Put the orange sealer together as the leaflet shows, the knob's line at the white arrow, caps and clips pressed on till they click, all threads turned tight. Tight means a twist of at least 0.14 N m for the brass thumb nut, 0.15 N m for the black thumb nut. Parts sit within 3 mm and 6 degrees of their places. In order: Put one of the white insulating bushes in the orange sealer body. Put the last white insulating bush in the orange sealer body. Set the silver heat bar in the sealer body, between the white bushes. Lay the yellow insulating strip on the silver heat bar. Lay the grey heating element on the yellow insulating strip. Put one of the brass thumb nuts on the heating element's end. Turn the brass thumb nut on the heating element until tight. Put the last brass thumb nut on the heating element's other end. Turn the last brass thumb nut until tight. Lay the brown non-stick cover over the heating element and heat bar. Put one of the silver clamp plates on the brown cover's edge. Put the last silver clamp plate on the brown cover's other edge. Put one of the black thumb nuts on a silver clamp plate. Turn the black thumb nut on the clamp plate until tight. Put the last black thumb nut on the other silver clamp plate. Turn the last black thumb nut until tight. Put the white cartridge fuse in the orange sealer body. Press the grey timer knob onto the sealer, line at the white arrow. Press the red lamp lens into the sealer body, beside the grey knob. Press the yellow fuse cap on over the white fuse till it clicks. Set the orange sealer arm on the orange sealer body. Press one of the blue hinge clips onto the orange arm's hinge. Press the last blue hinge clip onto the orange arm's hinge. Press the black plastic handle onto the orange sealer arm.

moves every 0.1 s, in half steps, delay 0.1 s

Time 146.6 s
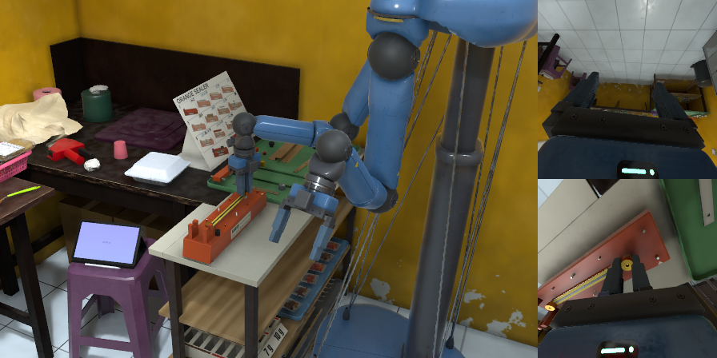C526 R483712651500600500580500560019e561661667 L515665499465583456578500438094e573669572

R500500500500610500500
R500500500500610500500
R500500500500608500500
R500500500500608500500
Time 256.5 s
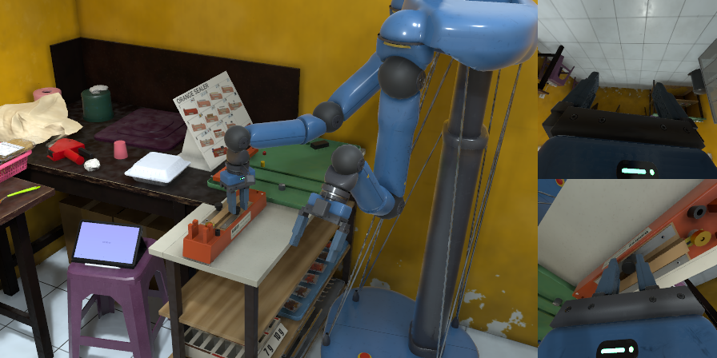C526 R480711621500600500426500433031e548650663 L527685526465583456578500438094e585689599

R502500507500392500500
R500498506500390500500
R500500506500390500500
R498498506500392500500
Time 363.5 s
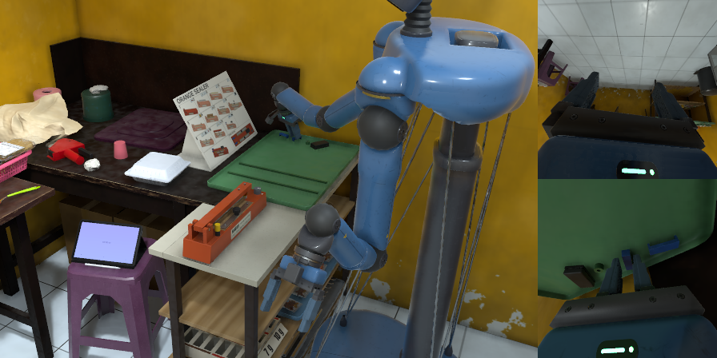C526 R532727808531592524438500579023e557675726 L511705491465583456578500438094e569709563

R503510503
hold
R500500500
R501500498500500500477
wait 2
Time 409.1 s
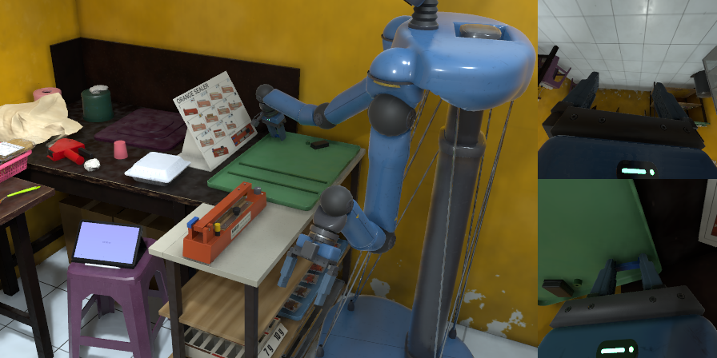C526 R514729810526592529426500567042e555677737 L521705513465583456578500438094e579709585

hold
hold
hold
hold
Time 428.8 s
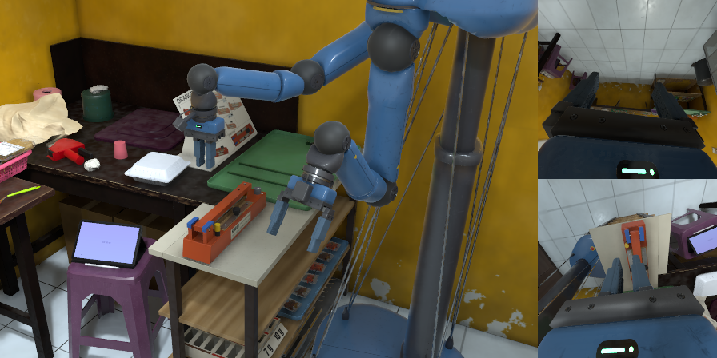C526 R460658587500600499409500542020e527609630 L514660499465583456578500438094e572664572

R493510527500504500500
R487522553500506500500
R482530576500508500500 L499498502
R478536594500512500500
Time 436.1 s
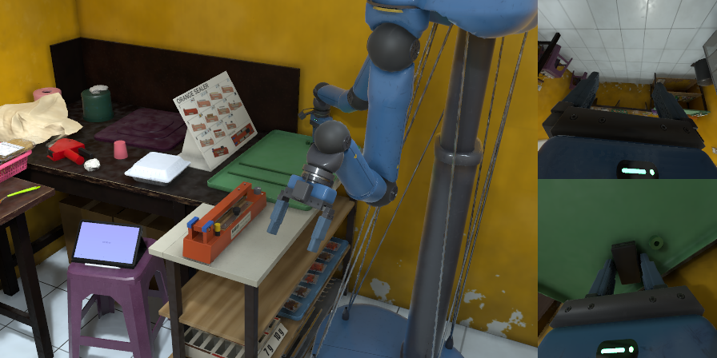C526 R556730792500600500450500587038e582652719 L514660499465583456578500438094e572664572

R500498500500500500490
R502500501500500500490
R500500500500500500490
hold
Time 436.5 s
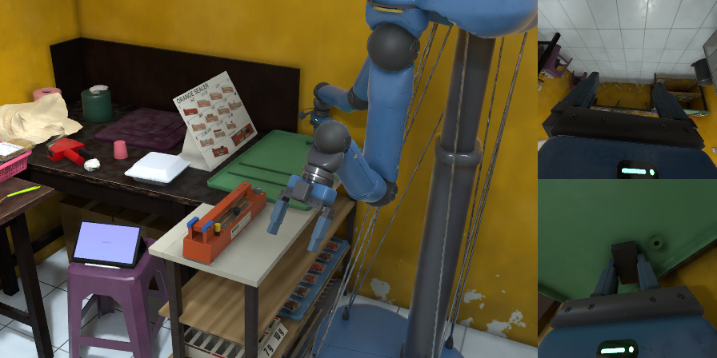C526 R556730792500600500450500587035e583652719 L514660499465583456578500438094e572664572

hold
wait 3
R497480495
R494464486500498500500
R480462458500494500500
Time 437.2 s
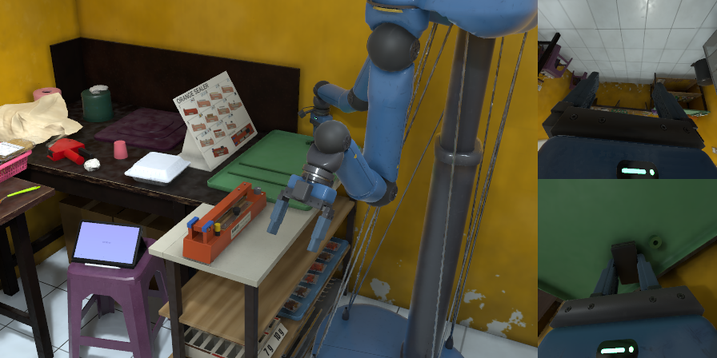C526 R556727791500600500450500586035e583652718 L514660499465582456578500438094e572664572

R466468430500492500500
R456474415500490500500
R453476409498490499500
R453478409498488499500
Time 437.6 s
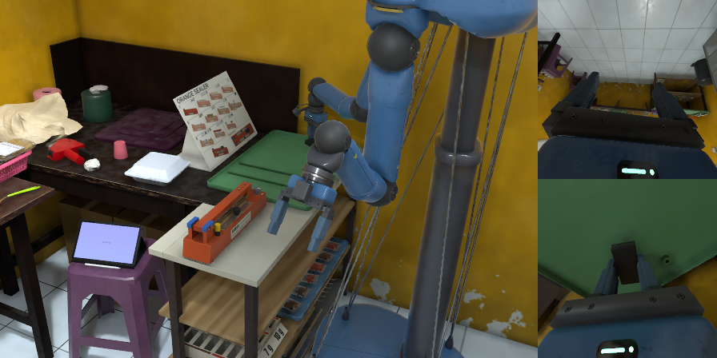C526 R548720776500600501444499583035e584658706 L514660499465583456578500438094e572664572

R453480409499488502500
R454480408499490502500
R454480408498488499500
R453482409498488499500
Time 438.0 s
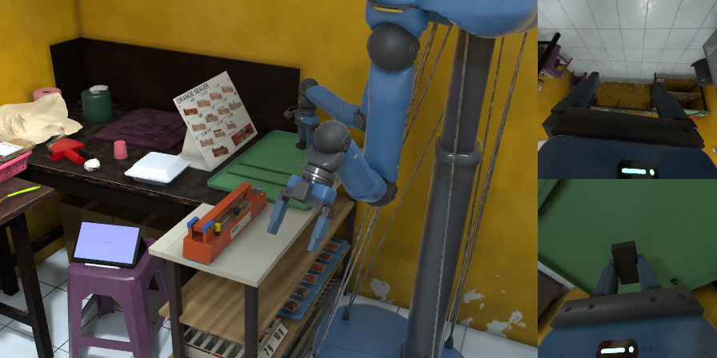C526 R538715756500600501437499578035e586662693 L514660499465582456578500438094e572664572

R453482409497490501500
R454482408497490501500
R451482409500488500500
R453482409500488500500
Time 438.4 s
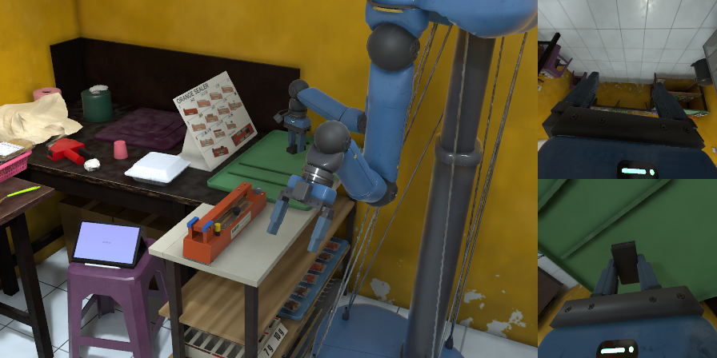C526 R527711736500600501431499572035e588663684 L514660499465583456578500438094e572664572

R453482409497488501500
R454482408497488501500
R452482407498490499500
R451484409498490499500
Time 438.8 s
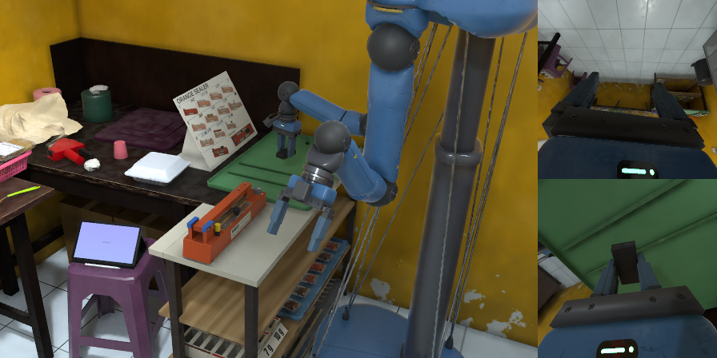C526 R517707715499600501424499565035e588664680 L514660499465583456578500438094e572664572

R451482409498488499500
R451482409499488502500
R451482409499488502500
R452484407498488499500
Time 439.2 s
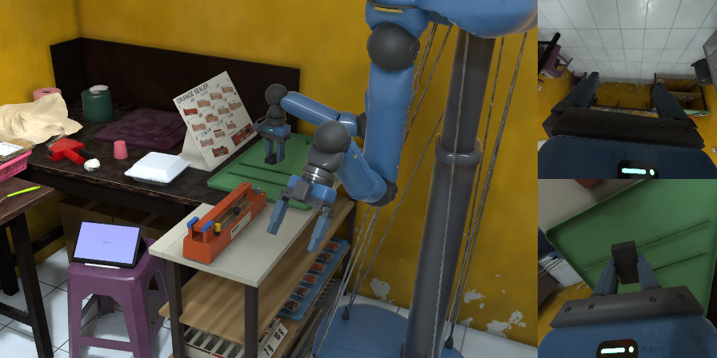C526 R507703695499600501419499559035e584663679 L514660499465583456578500438094e572664572

R452484407498490499500
R451482409498490499500
R451482409497488501500
R453482409499488502500
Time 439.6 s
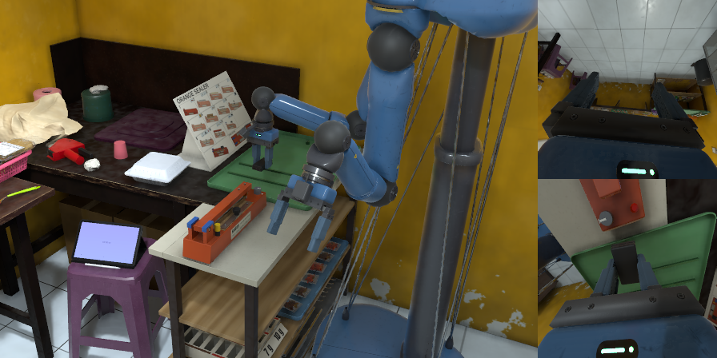C526 R496699675500600500414500552035e575661676 L514660499465583456578500438094e572664572

R455484412500490500500
R460486422498490499500
R468488437497492501500
R477490455499494502500
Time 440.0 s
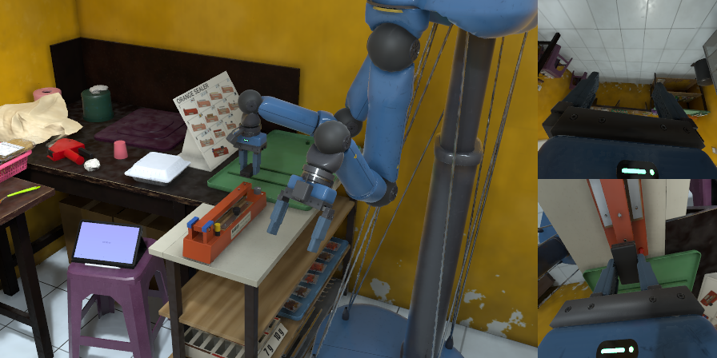C526 R487696657500600500410500544035e564658670 L514660499465583456578500438094e572664572

R484494470
R492502485500498500500
R497506497
R500510500
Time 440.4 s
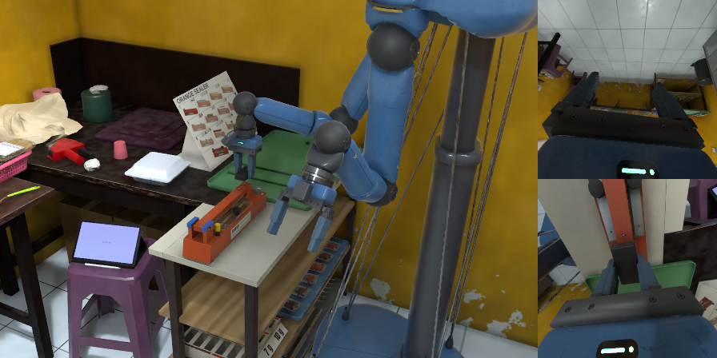C526 R484696651500600500409500542035e560656667 L514660499465583456578500438094e572664572

R500510500
R500506500
R500504500
hold
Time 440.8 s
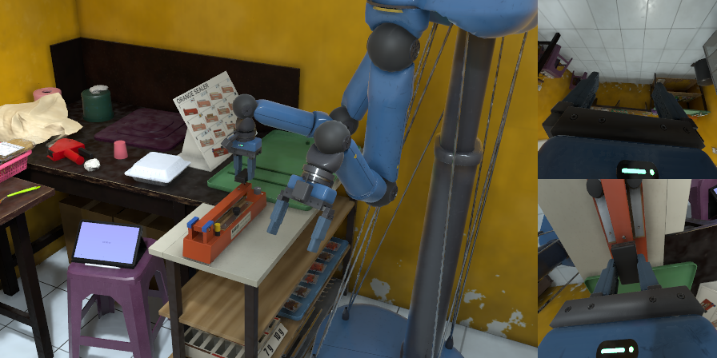C526 R484698651500600500409500542035e560656667 L514660499465583456578500438094e572664572

hold
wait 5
R495504490
R490508480
R490508480498498499500
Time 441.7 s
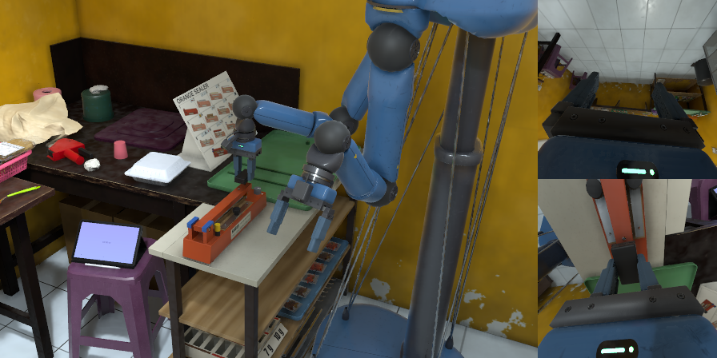C526 R483698650500600500409500542035e560656667 L514660499465583456578500438094e572664572

R494508487
R497508495
R500510500
R502510501
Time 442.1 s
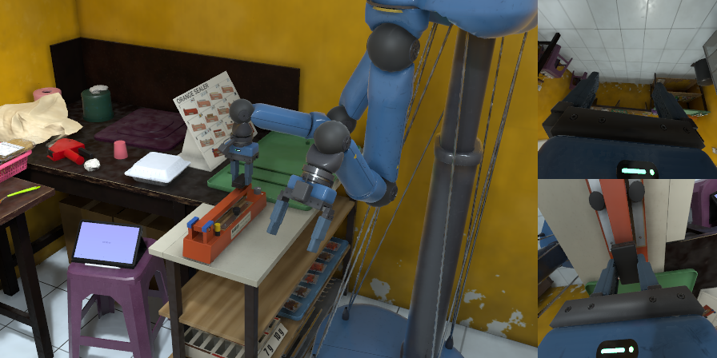C526 R481701647500600499409500541035e558655666 L513660499465583456578500438094e572664572

R500510500
R500510500
R500510500
hold
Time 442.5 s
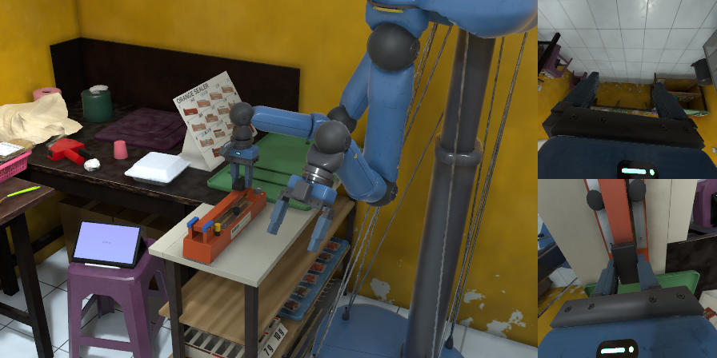C526 R482703647500600499409500541035e559655666 L514660499465583456578500438094e572664572

hold
hold
R500508500
R500516500
R500522500
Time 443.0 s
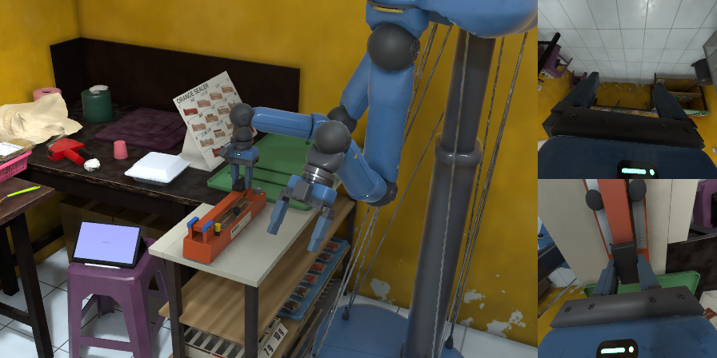C526 R482704647500600500409500541035e559655666 L514660499464583456578500438094e572664572

R502526501500500500500
R500526500
hold
R502516501
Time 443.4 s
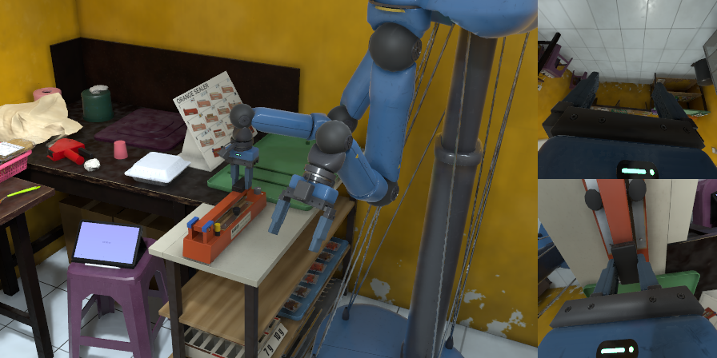C526 R482704647500600500409500542035e558655666 L514660499464582456578501438094e572664572

R502508501
R500504500
R500500500
hold
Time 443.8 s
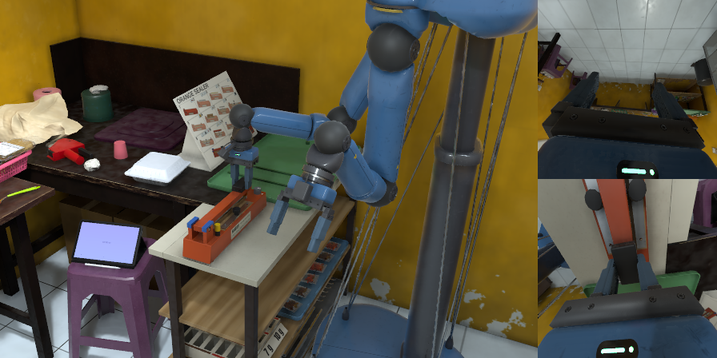C526 R481704647500600500409500541035e559655666 L514660499465583456578500438094e572664572

hold
hold
R500500500500500500510
R500500500500500500507
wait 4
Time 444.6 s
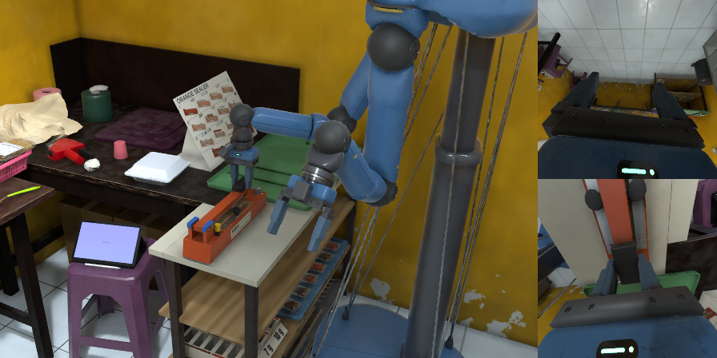C526 R482704647500600500409500541042e559655666 L514660499465583456578500438094e572664572

hold
hold
R500480500
R502460501
R512448502498500506500
